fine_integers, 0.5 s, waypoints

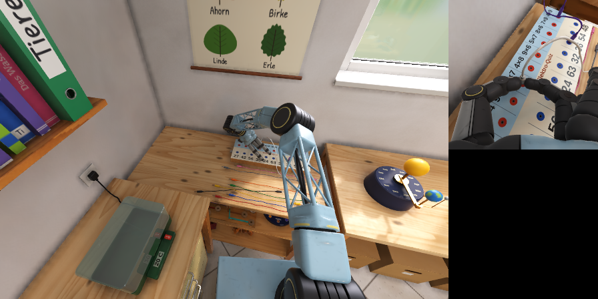R 912 16 84, 17 -70 -69, -96 -26 3, 4, tips 0 -15 159, 30 123 158, 0 12 161, -30 125 157. Base. Camera 21 208 933, 70 4 -72, 5 -100 0
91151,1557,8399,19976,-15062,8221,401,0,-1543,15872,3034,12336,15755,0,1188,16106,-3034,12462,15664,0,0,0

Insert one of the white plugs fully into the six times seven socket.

91058,1564,7429,19906,-14893,8254,0,0,-5,14854,3034,12369,15726,0,-1249,14430,-3034,12428,15701,8,0,4
